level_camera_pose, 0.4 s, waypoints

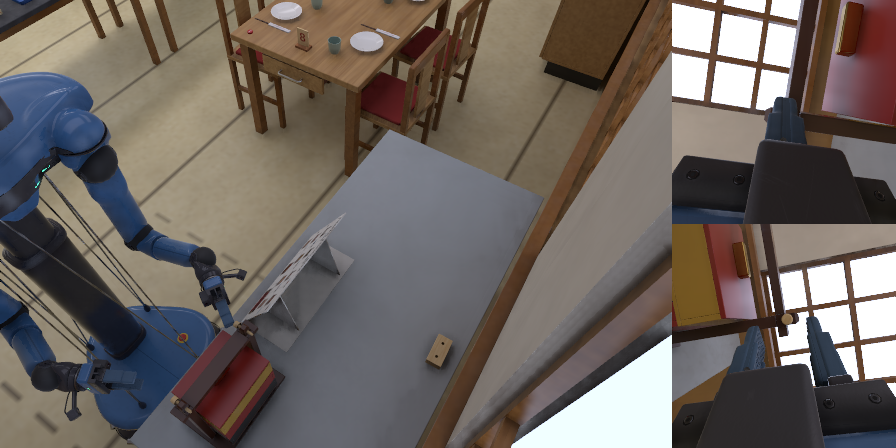R -515 1230 381, 100 0 -6, 0 -100 0, 44. L -296 1231 543, 45 0 -89, 1 100 0, 0. Base. Camera 1531, 0 82 58, 100 0 0
R371808345600500494500400500044 L426808386545500411501600500000 B500500500

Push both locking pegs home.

L426808386545500411500600500000
